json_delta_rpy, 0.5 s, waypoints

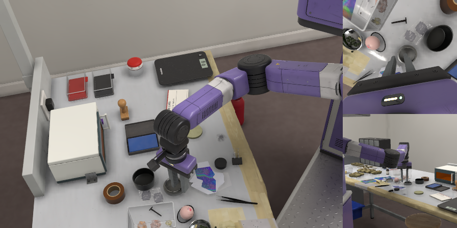R 629 -442 33, 0 0 -100, 1 -100 0, 26. Camera 1188 47 1080, -54 -46 -71, -58 81 -10

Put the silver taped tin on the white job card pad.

{"arm": {"position": {"x": 0.5, "y": -0.2, "z": -7.3}, "rotation": {"roll": -0.1, "pitch": 0.0, "yaw": 0.0}, "grip": 0.00}}
